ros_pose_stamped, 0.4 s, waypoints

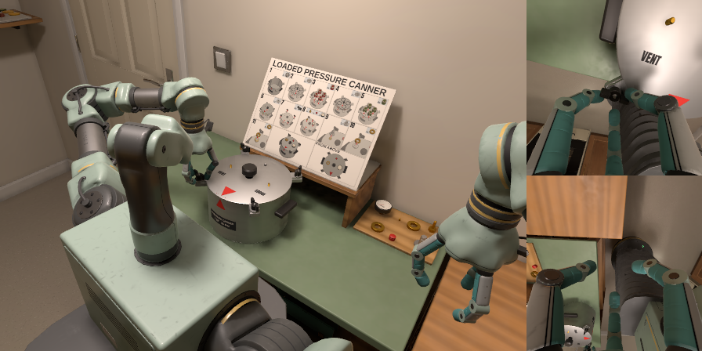R 294 -352 328, 0 0 -100, -93 36 0, 59, tips 0 -38 146, 32 19 146, -32 19 146. L 348 325 173, 0 0 -100, 78 -62 0, 32, tips 0 26 148, 19 -14 147, -19 -11 146. Base. Camera -167 -366 771, 62 53 -57, 67 -74 4
right_pose: {position: {x: 0.2937, y: -0.3523, z: 0.3279}, orientation: {x: 0.564, y: -0.826, z: -0.001, w: 0.002}}
right_gripper: {position: 0.0590}
right_thumb: {thumb_x: 0.0000, thumb_y: -0.0376, thumb_z: 0.1464}
right_index: {index_x: 0.0324, index_y: 0.0186, index_z: 0.1462}
right_middle: {middle_x: -0.0323, middle_y: 0.0192, middle_z: 0.1462}
left_pose: {position: {x: 0.3476, y: 0.3255, z: 0.1733}, orientation: {x: 0.900, y: 0.435, z: 0.000, w: 0.002}}
left_gripper: {position: 0.0320}
left_thumb: {thumb_x: 0.0000, thumb_y: 0.0265, thumb_z: 0.1480}
left_index: {index_x: 0.0190, index_y: -0.0138, index_z: 0.1470}
left_middle: {middle_x: -0.0191, middle_y: -0.0109, middle_z: 0.1463}
base: {forward: 0.0000, left: 0.0000, turn_left: 0.000}

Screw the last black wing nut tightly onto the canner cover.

right_pose: {position: {x: 0.2939, y: -0.3522, z: 0.3280}, orientation: {x: 0.564, y: -0.826, z: -0.001, w: 0.002}}
right_gripper: {position: 0.0591}
right_thumb: {thumb_x: 0.0000, thumb_y: -0.0376, thumb_z: 0.1465}
right_index: {index_x: 0.0326, index_y: 0.0188, index_z: 0.1462}
right_middle: {middle_x: -0.0326, middle_y: 0.0194, middle_z: 0.1462}
left_pose: {position: {x: 0.3480, y: 0.3341, z: 0.1730}, orientation: {x: 0.999, y: 0.037, z: 0.001, w: 0.002}}
left_gripper: {position: 0.0324}
left_thumb: {thumb_x: 0.0000, thumb_y: 0.0233, thumb_z: 0.1466}
left_index: {index_x: 0.0247, index_y: -0.0114, index_z: 0.1479}
left_middle: {middle_x: -0.0196, middle_y: -0.0111, middle_z: 0.1465}
base: {forward: 0.0000, left: -0.0001, turn_left: 0.000}
